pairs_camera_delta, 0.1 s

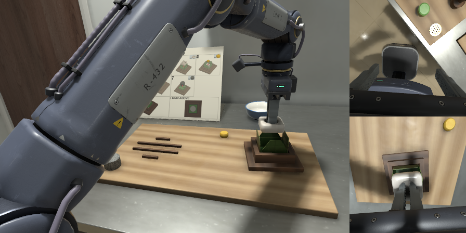R 249 9 611, 8 91 40, 17 -40 90, 7. L -421 19 430, 9 91 39, 89 -24 37, 110. Base. Camera 403, -9 -91 -40

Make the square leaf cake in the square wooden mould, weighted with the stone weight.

R: position x=+5 y=+1 z=-3 rotation rx=-0.1 ry=+0.1 rz=-0.1 grip=+3 | L: position x=+0 y=+0 z=+0 rotation rx=+0.1 ry=+0.0 rz=+0.0 | base forward=+0 left=+0 turn_left=+0.0
